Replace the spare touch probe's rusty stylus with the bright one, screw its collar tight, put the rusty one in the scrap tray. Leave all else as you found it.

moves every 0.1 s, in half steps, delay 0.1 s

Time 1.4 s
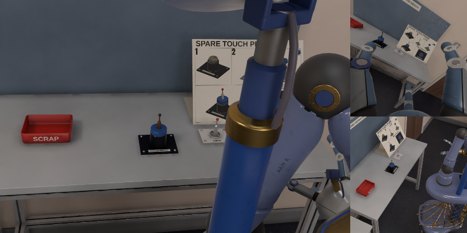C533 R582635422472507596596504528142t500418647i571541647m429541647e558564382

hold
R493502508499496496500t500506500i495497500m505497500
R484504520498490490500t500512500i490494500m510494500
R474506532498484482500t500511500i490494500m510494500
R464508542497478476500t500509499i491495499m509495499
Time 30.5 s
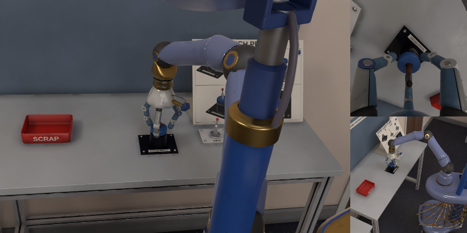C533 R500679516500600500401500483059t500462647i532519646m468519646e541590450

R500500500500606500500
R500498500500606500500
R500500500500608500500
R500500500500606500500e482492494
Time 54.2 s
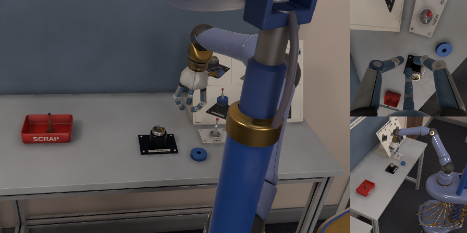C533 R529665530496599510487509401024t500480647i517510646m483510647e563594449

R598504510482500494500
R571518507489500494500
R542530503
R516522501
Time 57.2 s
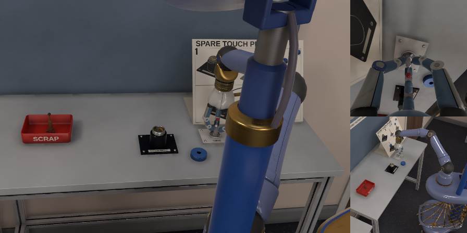C533 R549685531500600500487500401015t500485647i514508646m486508647e569605454

Rt500505500i496498500m505498500
Rt500501500i496498500m501500500
Rt500503498i496498498m505497497
Rt500510495i488493493m513492492
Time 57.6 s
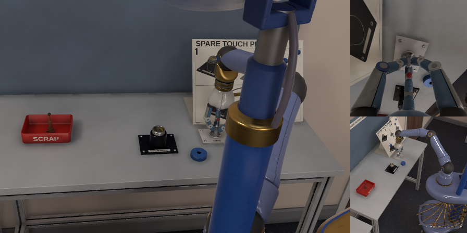C533 R549685531500600500487500401009t500488647i512507647m489507647e569605454

Rt500512494i486492491m516490490
Rt500512494
hold
hold
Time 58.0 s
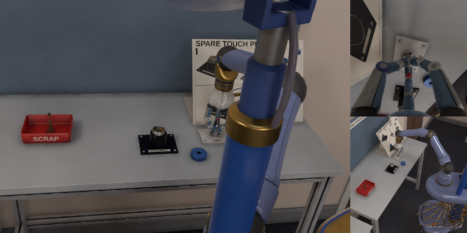C533 R549685531500600500487500401006t500489646i511506646m491505646e569605454

R500482500i487492491
R500462500
R500438498
R496420499
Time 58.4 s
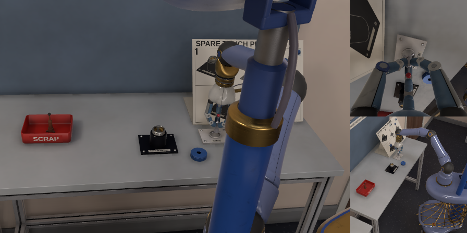C533 R549677531500600500487500401006t500489646i510506646m491505646e568602453

R476418491
R452426484t500513493i485491491m517491489
R425454475t500514492i483490489m519490488
R408482471
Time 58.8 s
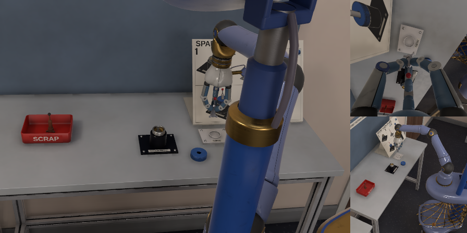C533 R539663528500600500487500401006t500490646i511506646m491505646e563595450

R399496468t500514492e469484498
R401498466500498500500
R401500466t500515492i482489488m519489487
R401502468498498500500t500516491i481489487m520488486
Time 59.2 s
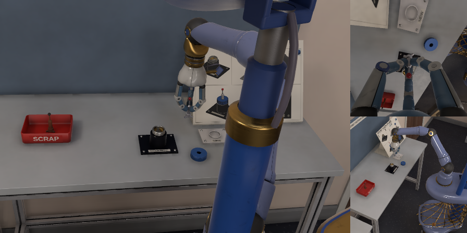C533 R515662520500600500488500401006t500490646i511506645m491506646e555591449

R408510471
R423522474
R452532484
R480538494
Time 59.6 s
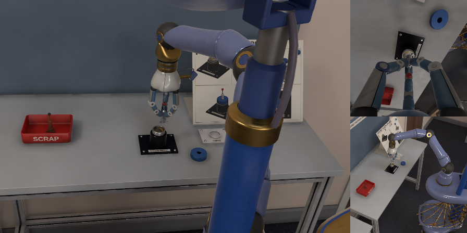C533 R501667516501600500488500401006t500490646i510506645m491505646e548591451

R496526499
hold
hold
hold
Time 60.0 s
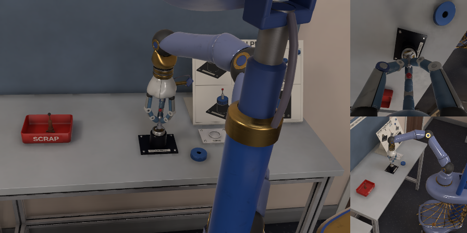C533 R500670516500600500488500401006t500490646i510506645m491505646e548592452

hold
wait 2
R500500500500496500500
R498502498500490500500
R498506498500490500500
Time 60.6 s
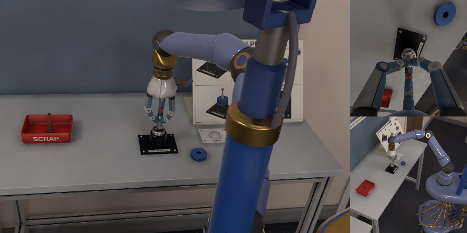C533 R500670516500600500492500400006t500490646i510506645m491505646e548592452

R498508500
R500508502
R500508500
R500508500
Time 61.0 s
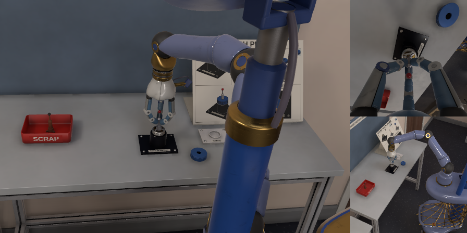C533 R500672516500600500494500400006t500490646i510506645m491505646e548593453

R500508500
R500508500
R500508500
R500506500
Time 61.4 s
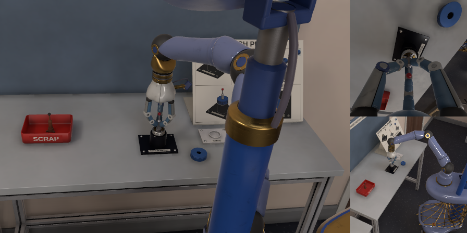C533 R500674516500600499494499400006t500490646i510506645m491505646e548594453

hold
hold
hold
R500500500t500508496i490494495m511494494
R500500500500502500500t500500499i499500500m501500500
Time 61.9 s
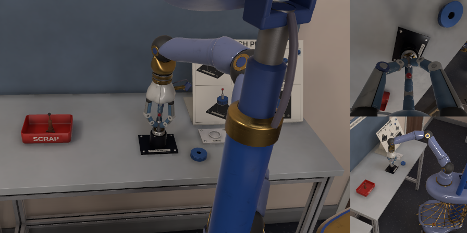C533 R500675516500600500494500400006t500490646i510506645m491505646e548594453

Rt500499500i501500500m499500500
R500500500500504500500t500499500i501501500m499501500
Rt500498500i501501499m498501499
R500496500t500498499i502501499m498501499
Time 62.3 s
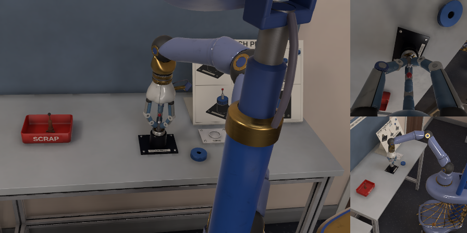C533 R500675516500600500492500400010t500488646i513507646m489507647e548594453

R500474500500498500500t500490500i508505500m491505500
R502448500500494500500t500486500i513507500m487507500
R507426496t500482501i516509501m484509501e505482485
R519420492t500482501i517509501m484509501
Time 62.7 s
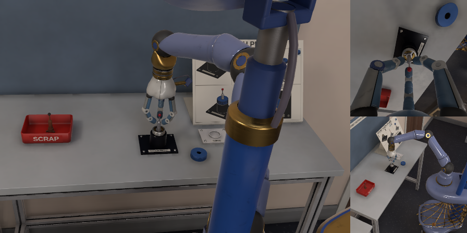C533 R500667516500600500494500400031t500476646i521512646m480512646e548591451

R551444481500500500500i511506500m488507500
R582476470t500493500i505503500
R597496465500502500500
R597508465
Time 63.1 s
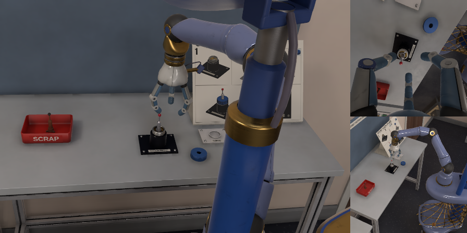C533 R513657511500600501494501400061t500461647i533519646m467519646e558583441

R589532467498502500500
R578556473
R552576483498502498500
R527588490e524522515
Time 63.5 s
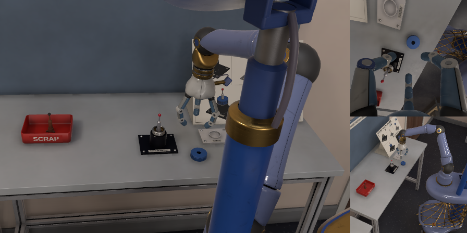C533 R531666504499600500492500400062t500461647i533519646m466520646e566581434

R509578496e517526521
R504554499e510518516
R500526500
R498510500
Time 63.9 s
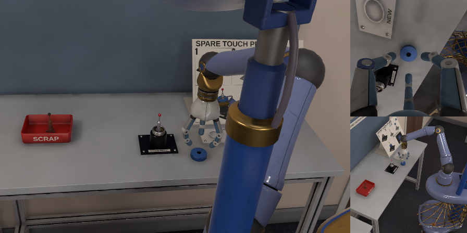C533 R533681503500600499492499400062t500461647i533519646m466520646e569585438

hold
hold
hold
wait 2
R502522500
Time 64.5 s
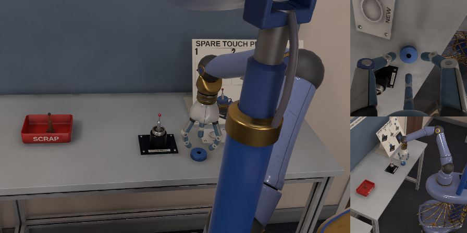C533 R533681504500600500492500400062t500461647i533519646m466520646e569585438

R502546500
R502550500
R500542498
R500524498
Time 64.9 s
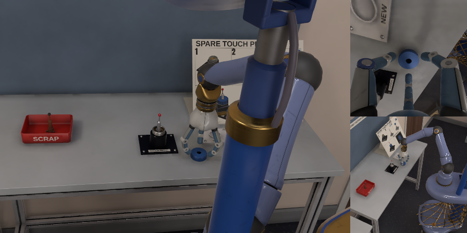C533 R534690504500600499492499400062t500461647i533519646m466520646e569589442

R500508500
hold
hold
Rt500506500i496497500m504497500
Rt500511500i491495500m509494500
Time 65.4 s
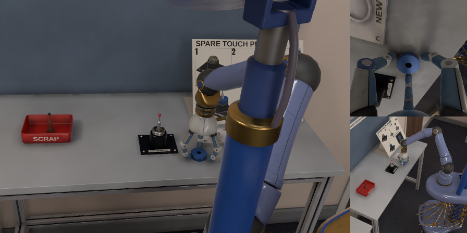C533 R533692503500600500492500400062t500461647i533519646m466520646e569589442

Rt500509498i490494498m510494498
Rt500501500i499500500m501500500
Rt500508497i491495497m510495497
Rt500522492i476486489m525486489
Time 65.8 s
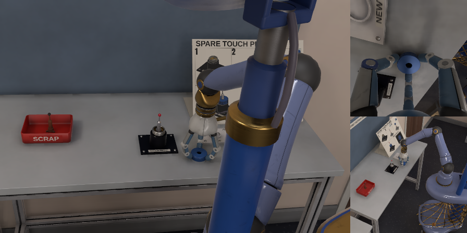C533 R533692503500600500492500400049t500468646i528516646m471517646e569589442

Rt500533484i463479476m538478476
Rt500533483i461478474m539477474
R500488500t500531484i463478475m537478475
R500470500t500529486i465479478m535478478
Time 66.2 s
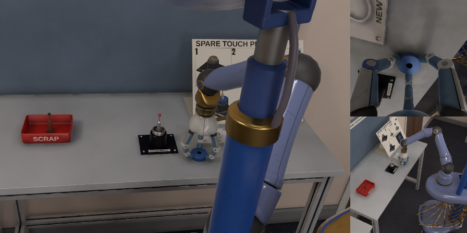C533 R533691503500600500492500400045t500471646i526516646m473516646e569589442

R500444500m535479478
R500418500t500528487
R498402500i466479479m534479479
R494396501
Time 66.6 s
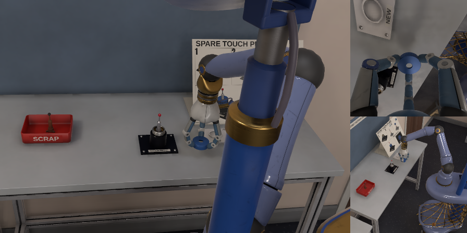C533 R533675504500600500492500400045t500471646i527516646m473516646e568583436

R477404507500494500500
R454420516500486500500
R430446525498480500500
R411474533498474500500
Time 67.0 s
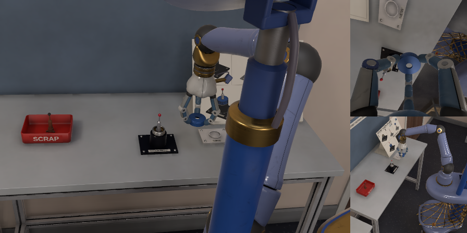C533 R524658507500600500501500400045t500471646i527516646m473516646e562581436

R402492537500470500500
R399500536500470500500
R416506528500474500500t500527488i467479480m534480480
R443514520502484502500e471530535
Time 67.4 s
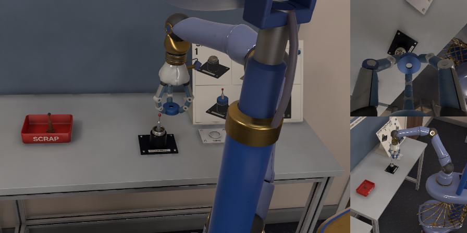C533 R504657514500600499522499402045t500471646i527516646m473516646e551589449

R473514510502492502500
R491508504
hold
hold
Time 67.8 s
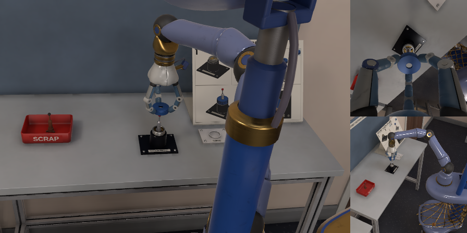C533 R500660516500600500525500403045t500471646i527515646m473516646e549591451

R502498500
hold
hold
hold
R500510500
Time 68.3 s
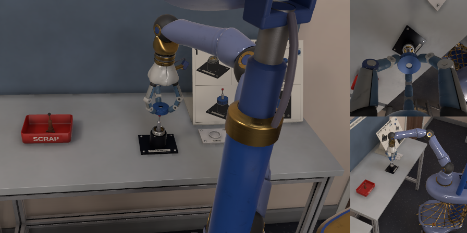C533 R501659516500600500525500403045t500471646i527515646m473516646e550591451

R500522502
R500534502
R500540500
R500542500
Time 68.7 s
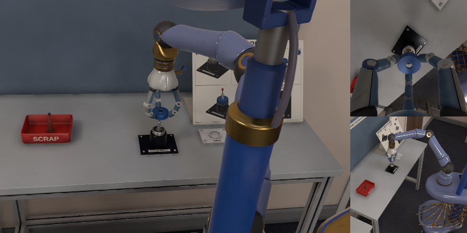C533 R501666516500600500525500403045t500471646i527515646m473516646e550593452

R500540500
R500536500
R500534500
R500526500t500526488i467481480m533480480
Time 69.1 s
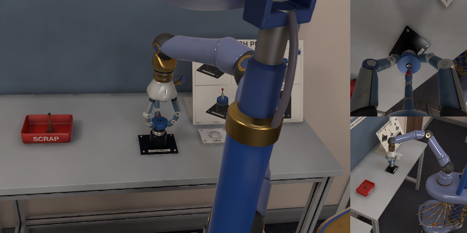C533 R501675516500600500525500403045t500471646i527515646m473516646e551595454

R500518500
R500514500
R500512500
R500508500
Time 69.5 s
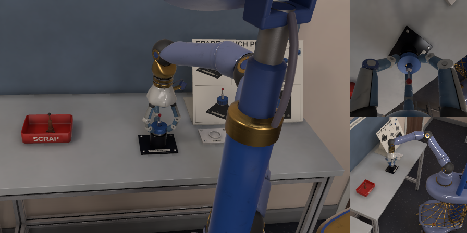C533 R500678516500600500525500403045t500471646i527516646m473516646e551597455

Rt500527487i466480479m534480479
hold
hold
R502498500500524500500
R502498500500550500500
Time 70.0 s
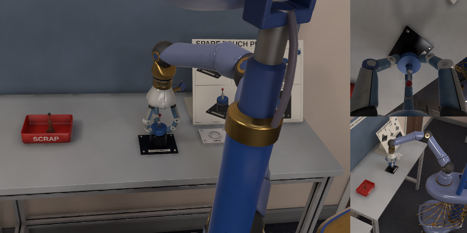C533 R500679516500600500524500403045t500471646i526516645m473516646e550596455

R502498498500576500500
R502500498500594500500e486486491
R502500498500600500500
R500498498500602500500
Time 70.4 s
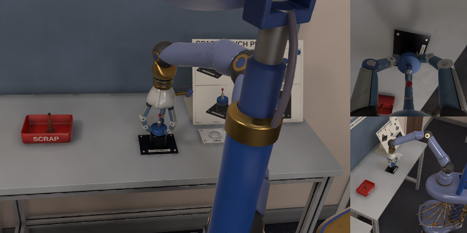C533 R501679516500600500465500406045t500471646i526516645m473516646e547593453

R500500498500604500500
R500500500498602500500
R500500500498602500500
R500500500500602500500
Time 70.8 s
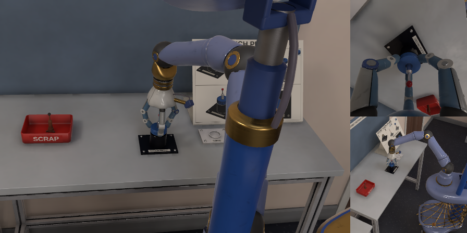C533 R501679516500600500406500467045t500471646i527516645m473516646e542590450

R500500500500604500500e482490492
R500500500500604500500
R500500500498604500500
R500500500498602500500
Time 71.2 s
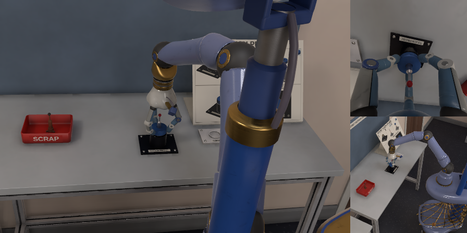C533 R501679516500600501406500533045t500471646i527515645m473517646e537587448

R500500502500604500500i466480479m534478478
R500500502500604500500
R500500502500602500500
R500500502500602500500t500529486i464480478
